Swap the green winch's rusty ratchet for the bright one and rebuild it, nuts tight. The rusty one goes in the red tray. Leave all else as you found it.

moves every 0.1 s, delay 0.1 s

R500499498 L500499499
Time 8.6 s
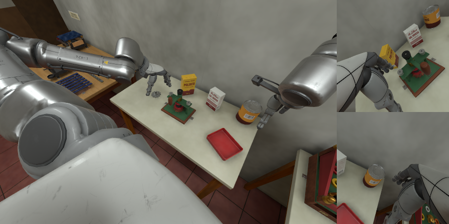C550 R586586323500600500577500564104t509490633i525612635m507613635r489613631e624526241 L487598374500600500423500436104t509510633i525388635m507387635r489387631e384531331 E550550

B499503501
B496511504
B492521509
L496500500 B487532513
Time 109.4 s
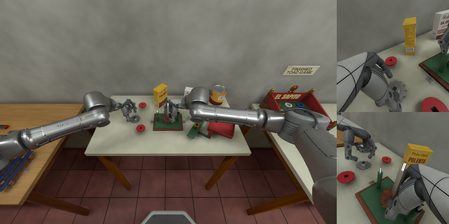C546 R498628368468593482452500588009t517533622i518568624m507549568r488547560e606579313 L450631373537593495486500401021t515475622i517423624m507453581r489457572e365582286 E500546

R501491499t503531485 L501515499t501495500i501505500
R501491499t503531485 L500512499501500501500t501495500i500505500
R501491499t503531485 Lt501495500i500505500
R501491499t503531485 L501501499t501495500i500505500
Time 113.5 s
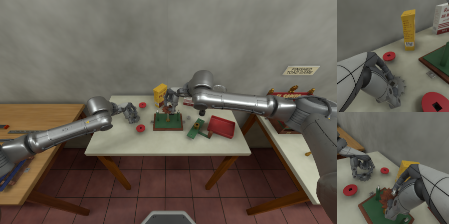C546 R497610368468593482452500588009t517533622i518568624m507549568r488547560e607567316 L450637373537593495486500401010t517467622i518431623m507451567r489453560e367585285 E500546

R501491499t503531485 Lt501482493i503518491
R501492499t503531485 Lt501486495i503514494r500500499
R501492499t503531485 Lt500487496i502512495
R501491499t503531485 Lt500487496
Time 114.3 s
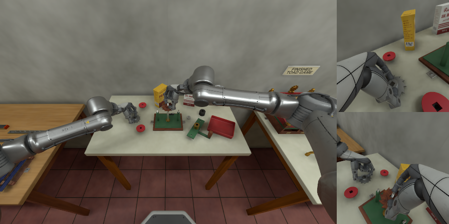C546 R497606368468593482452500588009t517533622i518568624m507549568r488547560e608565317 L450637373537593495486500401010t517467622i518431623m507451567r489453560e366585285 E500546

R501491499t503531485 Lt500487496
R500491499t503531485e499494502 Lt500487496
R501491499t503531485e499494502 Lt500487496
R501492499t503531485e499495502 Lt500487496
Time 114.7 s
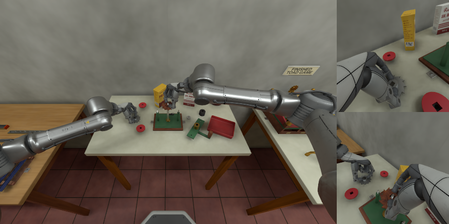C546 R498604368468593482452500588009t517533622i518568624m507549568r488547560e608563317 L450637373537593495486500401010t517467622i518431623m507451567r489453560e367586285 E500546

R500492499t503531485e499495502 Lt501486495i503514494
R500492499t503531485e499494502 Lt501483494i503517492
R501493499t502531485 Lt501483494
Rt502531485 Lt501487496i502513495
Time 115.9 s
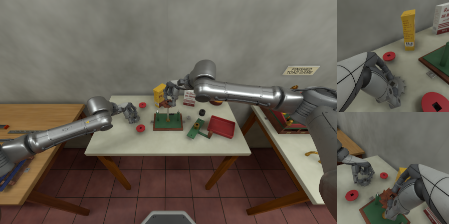C546 R497600368467593482452500588009t517533622i518568624m507549568r488547560e608560318 L450636373537593495486500401010t517467622i518431623m507451567r489453560e366585285 E500546

R501494498t502531485 L502485499t501484494i503516493
R501496498t502531485 L507477499500504500500t501481493i503519491
R501496499t502531485 L513467499500508500500t501482493i503518491
R501495499t502531485 L522462497500509501500t501481493e504475521
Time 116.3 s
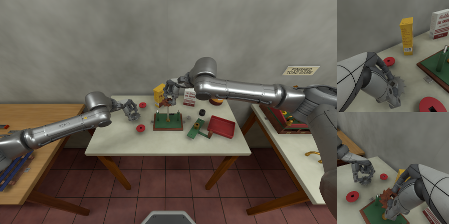C546 R498598368468593482452500588009t517533622i518568624m507549568r488547560e608559318 L453627373537593493481500402010t517467622i518431623m507451567r489453560e366579288 E500546

R501494499t502531485 L530461496500509501500t501478491i504521489e509478524
R501491499t502531485 L534462495500509500500t502475489i505523487e513482525
R503488498t502531485 L537463495500509500500t502472487i505526485e515483526
R510488497500501500500t502531485 L538466495500509500500t503471486i506527484
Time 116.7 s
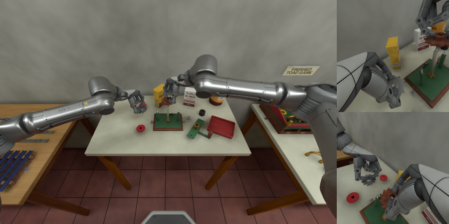C546 R498595368468593482452500588009t517533622i518568624m507549568r488547560e608557318 L467611371535593488468500405009t517467622i518432623m507451567r489453560e370571298 E500546

R520490496500502500500t502531485 L539467495500510500500t503471486
R534499493500502501500t502531485 L541469495500510500500t503471487
R545509491500502500500t502531485 L541471495500509501500t503471487
R550516490500502500500t502531485 L543475494500509501500t503471486
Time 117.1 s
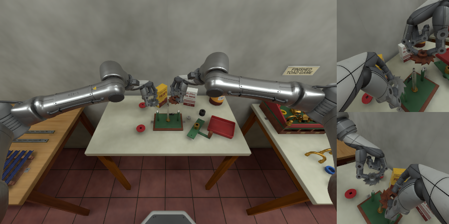C546 R511595366467593483455500589009t517533622i518568624m507549568r488547560e619556310 L484599369532593484455500411009t517467622i518432623m507451567r489453560e380565310 E500546

R549519491500502500500t502531485e534502467 L542480494500509500500t503471486
R548522492500503500500t502531485e530502467 L532492495500509499500t503471486
R546523491t502531485e527499468 L519504497500508500500t503471486
R546524491499502500500t502531485i506470482e524499468 L508509498500505500500t503471486
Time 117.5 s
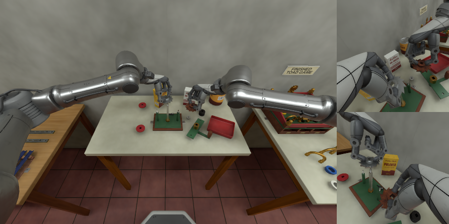C546 R532605362466593485458500591009t517533622i518568624m507549568r488547560e633556295 L498595367529593479443499418009t517467622i518432623m507451567r489453560e389564317 E500546

R545524491499503500500t502531485e521499469 L502508499t503471486
R544525491500503499500t502531485e518498471 Lt503471486
R544527491500502499500t502531485e516497473 Lt503471486
R544527492500502500500t502531485e513495476 Lt503471486
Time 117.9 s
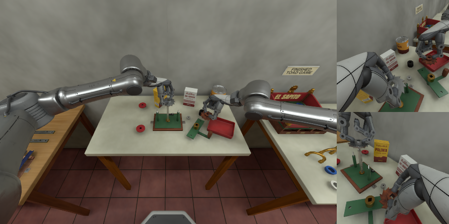C546 R551616359466593485461500592009t517533622i519568624m507549568r488547560e642556281 L499598367529593479442499419009t517467622i518432623m507451567r489453560e390565318 E500546

R542528493500503500500t502531485e511497478 Lt503471486
R536528493500503499500t502531485e507503483 Lt503471486
R528527494500502499500t502531485e504505489 Lt503471486
R515520496t502531485e501508495 Lt503471486
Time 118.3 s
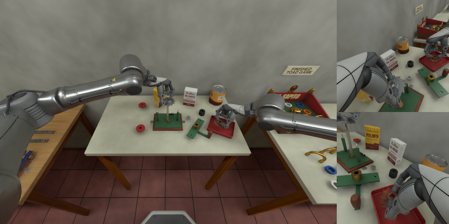C546 R567629357465593487465500594009t517533622i519568624m507549568r488547560e646555273 L498598367529593479442499419009t517467622i518432623m507451567r489453560e390565318 E500546

R505514498t502531485e499509500 Lt503471486
R499508499t502531485e498507503 Lt503471486
R499505499t502531485e498505503 Lt503471486
Rt502531485e498504503 Lt503471486
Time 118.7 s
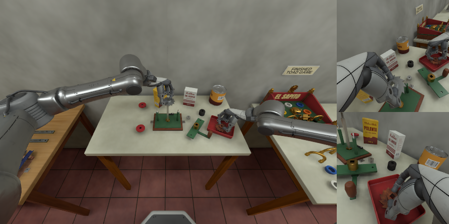C546 R569634356465593487465500594009t517533622i519568624m507549568r488547560e646558272 L498598367529593479442499419009t517467622i518432623m507451567r489453560e390565317 E500546

Rt502531485e499502502 Lt503471486
Rt502531485 Lt503471486
Rt502531485 Lt503471486
Rt502531485 Lt503471486
Rt502531485 Lt503471486
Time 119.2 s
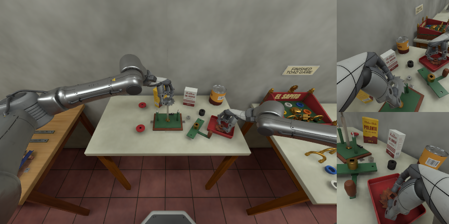C546 R569634356465593487465500594009t517533622i519568624m507549568r488547560e646558272 L498598367529593479442499419009t517467622i518432623m507451567r489453560e390565318 E500546

Rt502531485 L498499499t503471486
Rt502531485 L497499499t503471486
Rt502531485 Lt503471486
Rt502531485 Lt503471486
Rt503531485 Lt503471486
Rt503531485 Lt503471486
R498502499t501517494i502483492e498502504 L499499499t503471486
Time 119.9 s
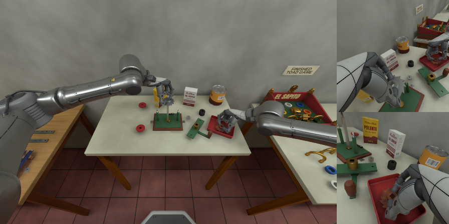C546 R569634356465593487465500594009t517533622i519568624m507549568r488547560e646558272 L498598368529593479442499419009t517467622i518432623m507451567r489453560e389565317 E500546

Rt500499500i500499500e498502504 L498500499t503471486
Ri500501500 L498502499t503471486
L499503498t503471486
Rt500500499i500500499 L499505498t503471486
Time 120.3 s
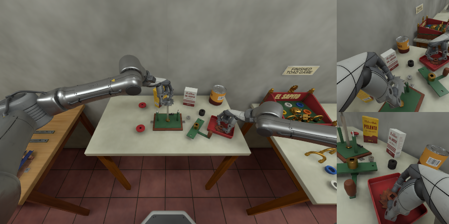C546 R569635356465593487465500594012t516531623i519570625m507549568r488547560e645558273 L498599368529593479442499419009t517467622i518432623m507451567r489453560e389566317 E500546

Ri500500499 L499507499t503471486
Rt499496499i500504499m500500501 L499509499t503471486
Rt499493500i499507499m500499505r500498505 L499509499t503471486
R499494499t499495500i499505500m500499506r500499505 L499511499t503471486
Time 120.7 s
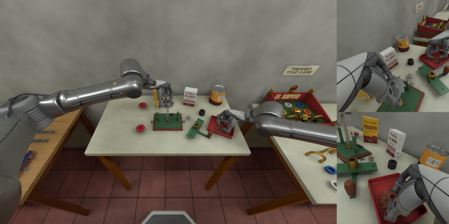C546 R569635356465593487465500594016t516529622i518572624m507549568r488547560e646558273 L498603367529593479442499419009t517467622i518432623m507451567r489453560e390569316 E500546

R499486498t500498500i499502500m500500506r501499506 L499515499t503471486i506527485
R499479498m500500506r501499506 L499521499t503471486
R499476499t500501500m500499506 L499527499t503471486
R499480499r500498504 L499533499500500500500t503471486
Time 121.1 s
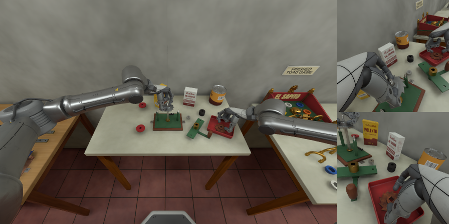C546 R569629356465593487465500594020t516526622i517576623m507548577r489545568e646554272 L498611368529593479442499419009t517467622i518432623m507451567r489453560e390574315 E500546

R499490499r500499502 L499535499t503471486
L499534499t503471486
L499529499t503471486e504514496
L499522499t503471486
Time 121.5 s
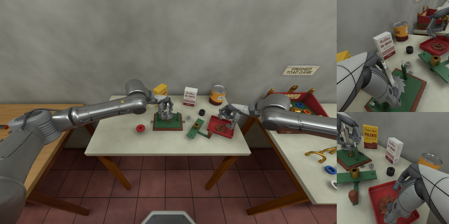C546 R569625356465593487465500594019t516526622i517576623m507547580r489543571e647552272 L498626368529593478442499419009t517467622i518432623m507451567r489453560e392582312 E500546

L499514498t503471486
L499507499t503471486
L499502499t503471486
Lt503471487
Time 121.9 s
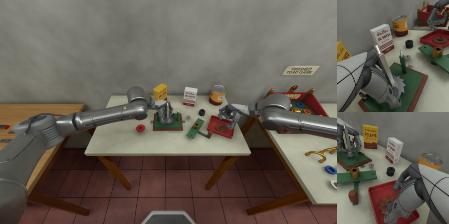C546 R569625356465593487465500594019t516526622i517576623m507547580r489543571e647552272 L498631368529593479442499419009t517467622i518432623m507451567r489453560e392584312 E500546

Lt503471487
Lt503471487
Lt503471487
Lt503471487
R498499500 Lt502471487
Lt502471487
Lt502471487
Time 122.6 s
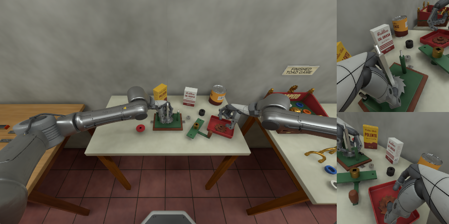C546 R568625357465593487465500594019t516526622i517576623m507547580r489543571e646552272 L498631368529593479442499419010t517467622i518432623m507451567r489453560e392584312 E500546

Lt502471487
Lt502470486
Lt502470486
Rt499497503i500504504m499500505 Lt502470487
Rt497488510i501516511m498505524 Lt502470487
Rt495475512i504528512m498530547 Lt502470487
Rt495471508i505526507m500557548 Lt502470486
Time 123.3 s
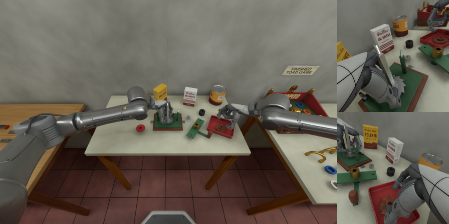C546 R568625357465593487465500594043t513514632i519594635m505552606r489543571e646552272 L498631368529593479442499419010t517467622i518432623m507451567r489453560e392584312 E500546

Rt496477501i503517500m501554529 Lt502470486
Ri505508499m501538508 Lt502470486
Rt499494498m501517500 Lt502470487
Lt502470487
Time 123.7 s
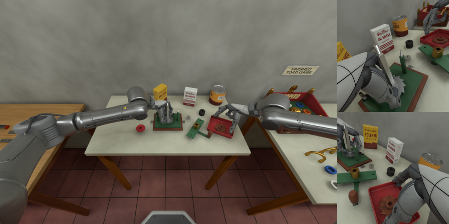C546 R568625357465593487465500594103t509491633i525611635m506610635r489543571e646552272 L498631368529593479442499419010t517467622i518432623m507451567r489453560e392584312 E500546

R498499501t501504501i501499500m500497500 Lt501477491i504521490
R494497506500501500500t501508501i500495500m500492500 L499501499t500492497i501508497
R489496513t502511501i500492500m500489500 L499499499t500501500i500500501
R483496522t502511500i500490500m500489500 Li500499500
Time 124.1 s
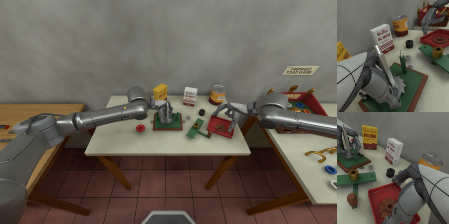C546 R566625360465593487466500594091t510498634i525606635m507605635r489543571e645554275 L498631368529593479442499419011t517468622i518432623m507451567r489453560e392584312 E500546

R478495529t502511500i500490500m500489500
R475495533t502511500i500490500m500489500e480511535 Lt500500499i500499500
R474496534t502511500i500489500m500489500 Lt500502500i500497500
R475498533t502511500i500489500m500489500 Lt499505500i499494500m500501504r500501503
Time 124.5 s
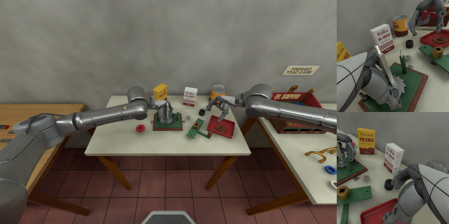C546 R556623374465593486465501594064t512512634i525593635m506590635r489543571e637559288 L498631368529593479442499419014t516470622i518430623m507451567r489453560e392584311 E500546

R477501530t501504500i500489500m500495500 L499497498t499505500i499493500m500502507r500501506
R483505522t500503500i500495500m500496500 L499486498i498494501m500502508r500501506
R489507513501501500500t500498500i500500501m500499500 L500473499i500498501m500501508r500501506
R495505505t500509499i500497500m500494499r500500499 L500459499t500500501i500501500r500502505
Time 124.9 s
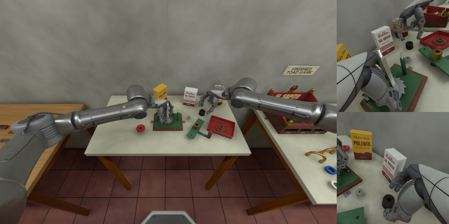C546 R549625383465593486466501594051t513517634i525584635m506584635r489543571e630563297 L498626367529593479442499418021t516475622i517423624m507453576r489455567e391581312 E500546

Rt500500501i500498500m500499500r500500501 L500449499m500500504
Rt500503500m500498500r500500501 L500444499r500501502
R500499499t500498500m500502500r500500501 L500445499
L500452499499500500500r500500501
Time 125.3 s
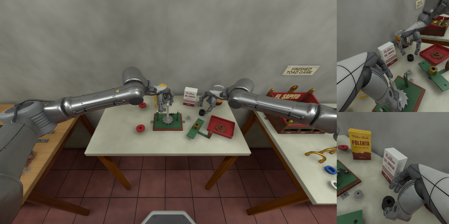C546 R549626384465593487466500594046t514520634i525582635m506581635r489543572e629564298 L498603367529593479442499418020t516475623i517424623m507453580r489457571e390569316 E500546

L499464499
L499480499e500485504
hold
L500499499
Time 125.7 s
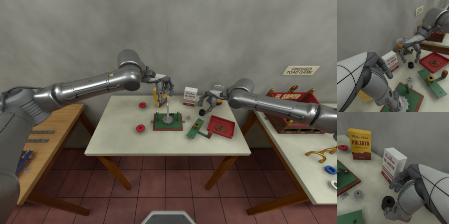C546 R549626384465593487466500594047t513519634i525582635m506583635r489543572e630564298 L498594367529593478442499418019t516474623i517424623m507453580r489457571e389562318 E500546

hold
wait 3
R499499498
L500500499
hold
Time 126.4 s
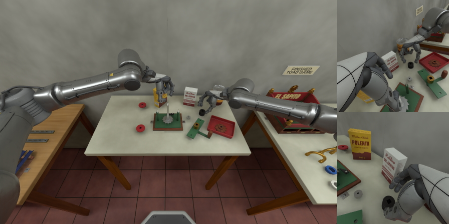C546 R549626384465593487466500594047t513519634i525582635m506583635r489543572e630564298 L498594367529593478442498418019t516474623i517424623m507453580r489457571e390562318 E500546

R500499499
L499499499
Li500499502
Lt499506506i499491508
Lt496518512i498478512
Lt494530510i499470508
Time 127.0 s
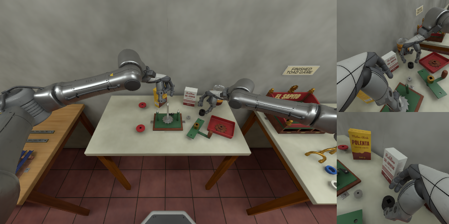C546 R549626384465593487466500594047t513519634i525582635m506583635r489543572e630564297 L498594367529593478442498418032t514481629i516413632m507453580r489457571e390562318 E500546

Lt495527504i500475502
hold
Lt499508498
Li501499500
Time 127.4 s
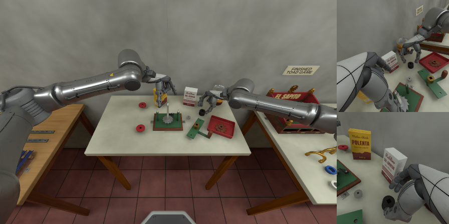C546 R549626384465593487466500594047t513519634i525582635m506583635r489543572e630564297 L498594367529593478442498418071t509508633i516388634m507453580r489457571e390562318 E500546

hold
Lt500501500
hold
R499502498t500503500i500496500m500497500 L496496502t501493501i500504501
R499509497500501500500t501505500i500495500m500496500 L489490506t502489501i500507501
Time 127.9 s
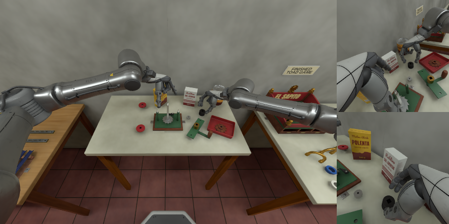C546 R549626384465593487466500594046t513519634i525582635m506582635r489543572e630564297 L497593368529593478442498418071t509509633i517389635m507453580r489457571e389562318 E500546

R500513497i500495500m500496500 L480487514t502487501i500509501
R499512498500501500500t501504500i500495500m500496500 L469489522t502489500i500509500
R499508499t500503500i500495500m500496500 L462494528t502489500i500510500
R499503499501501500500t500503500i500495500m500496500 L459501530t501495500i500510500
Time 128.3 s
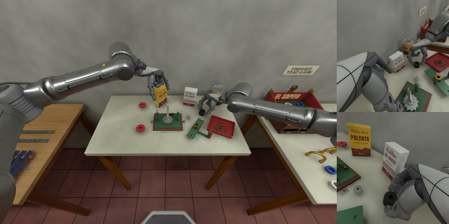C546 R549632383465593487467501595035t514525634i525575636m506577635r489543572e629568297 L486590377529593478442498418049t511493634i517401635m507453580r489457571e385557316 E500546

Rt500503500i500495500m500496500 L461507529501500499500t501495500i500505500
Rt500503500i500495500m500496500 L462514528i500505500
Rt500503501i500499500m500496501 L465521525t500498500i500502500
Rt500499500m500496500 L468528523t500491500i500510500m500500498r500500498
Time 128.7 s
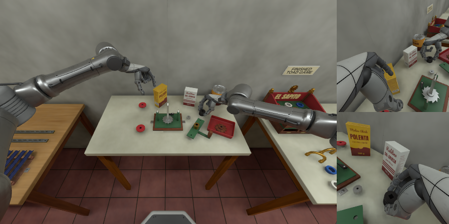C546 R549632383464593488468500595028t515527634i526571636m506572635r489543572e629568296 L469596389530593478442500419041t512489634i517409635m507453580r489457571e382559313 E500546

Rm500495500 L473534520t500499500i499502500m500499500r499500500
Rt501506499i500495499m500498499r500500499 L478540516500499500500t500494500i500507500m500499500r500500499
Rt502516497i499492498m500496498r500500497 L483544512t500503500i500497500m500500501r500500501e507518500
Rt502517497m500496498 L488546507
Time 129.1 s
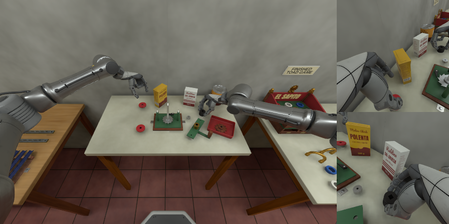C546 R549632383465593488468500595026t515527634i526570636m506570635r489544571e629568296 L460613397530593478442499418034t513484634i516414636m507453580r489457571e383566312 E500546

Rt501517496i499492498m500494498r500500497 L493540504501500500500
Rt501517495i499490497m500493497r500500497 L497531501t500502500
R500499499t501517495r500500497 L500519499
Rt501517495r500500497 L500508498
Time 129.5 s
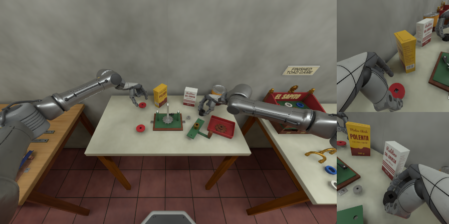C546 R549632383464593488468500595025t515529634i526570636m507570635r489544567e629568296 L458627398530593478442500418039t512487634i516411636m507453580r489457571e385573311 E500546

Rt501518495r500500497
Rt501518495m500492497r500501497
Rt502519495i498489497r500501497
Rt502519495
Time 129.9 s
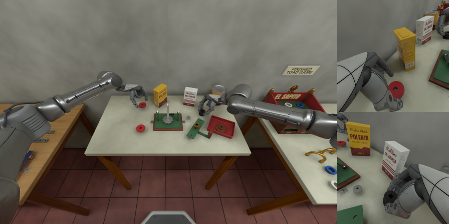C546 R549632383464593488468500595025t515529634i526570636m507570635r489544563e629568296 L458628398530593479442500418039t512488634i516411636m507453580r489457571e385574311 E500546

Rt502519495r500501498
Rt502520495 L500498499
Rt502520494i498488497m499491497r500501499
Rt502521494r499501499 L500498499
Rt502521493
Rt502522493i498488496
Rt502522493i498487496m500491496 L500500499i500502500
Rt502523493 L500507499t501497500i500505500
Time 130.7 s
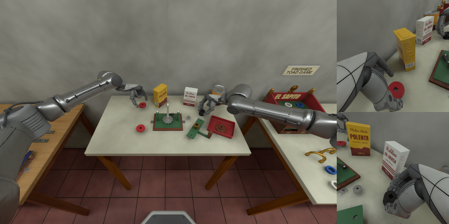C546 R549632383464593488468500595025t515529634i526570636m506570635r488546560e629568296 L458627399530593479442500418039t512488634i516411636m507453580r489457571e385574312 E500546

Rt502523493 L500513499500500499500
Rt502523493i497487496 L500510499i500505500
Rt502523493 Lt500498500i500505500
Rt502523493 L500499499i500505500
